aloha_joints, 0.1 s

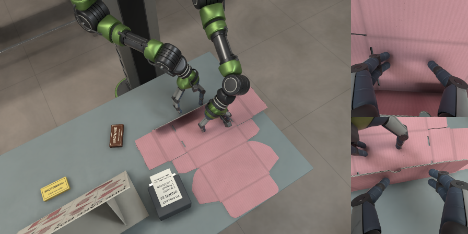R joints -29 -1 91 18 -57 107, 507 -9 71, 41 -17 -89, -8 -98 16, 82, tips 0 -52 146, 12 48 147, -12 47 147. L joints -11 31 40 42 -69 85, 608 48 19, 1 0 -100, -1 -100 0, 80, tips 0 48 145, 12 -49 146, -12 -49 146. Torso joints 728. Base. Camera 1001 -290 1004, -44 19 -87, 47 88 -4
[-0.193, 0.538, 0.704, 0.740, -1.196, 1.484, 0.63, 0.000, 0.048, 0.145, 0.012, -0.049, 0.146, -0.012, -0.049, 0.146, -0.502, -0.011, 1.595, 0.320, -0.988, 1.864, 0.65, 0.000, -0.052, 0.146, 0.012, 0.048, 0.147, -0.012, 0.047, 0.147, 0.728, 0.000, 0.000, 0.000]

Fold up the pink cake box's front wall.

[-0.190, 0.546, 0.651, 0.757, -1.175, 1.453, 0.62, 0.000, 0.048, 0.146, 0.012, -0.047, 0.147, -0.012, -0.047, 0.147, -0.486, 0.025, 1.542, 0.329, -0.975, 1.849, 0.53, 0.000, -0.041, 0.146, 0.012, 0.040, 0.147, -0.012, 0.039, 0.147, 0.727, 0.000, 0.000, 0.000]
